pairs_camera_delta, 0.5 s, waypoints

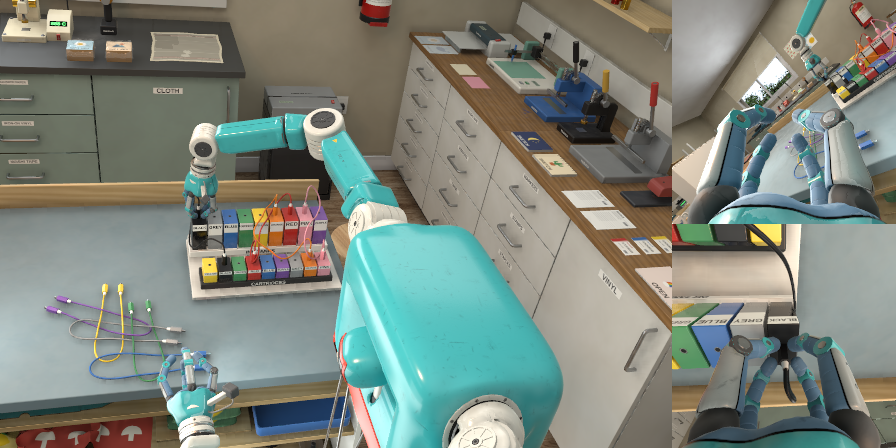R -350 -31 1721, -19 77 61, -84 -46 31, 22, tips 0 -15 122, 15 0 122, 0 20 123, -21 0 123. L -279 251 1244, -28 -76 59, 94 -9 33, 29, tips 0 21 123, 22 0 123, 0 -22 123, -22 0 123. Base. Camera 1123, 12 -82 -56

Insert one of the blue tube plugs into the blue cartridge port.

R: position x=+3 y=-23 z=-16 rotation rx=+0.5 ry=+0.2 rz=-0.2 grip=+16 thumb thumb_x=+0 thumb_y=-10 thumb_z=+1 index index_x=+11 index_y=+0 index_z=+2 middle middle_x=+0 middle_y=+6 middle_z=+0 ring ring_x=-5 ring_y=+0 ring_z=+1 | L: position x=+0 y=+0 z=+0 grip=+1 thumb thumb_x=+0 thumb_y=+0 thumb_z=+0 index index_x=+0 index_y=+0 index_z=+0 middle middle_x=+0 middle_y=+0 middle_z=+0 ring ring_x=+0 ring_y=+0 ring_z=+0 | base forward=+0 left=+0 turn_left=+0.0
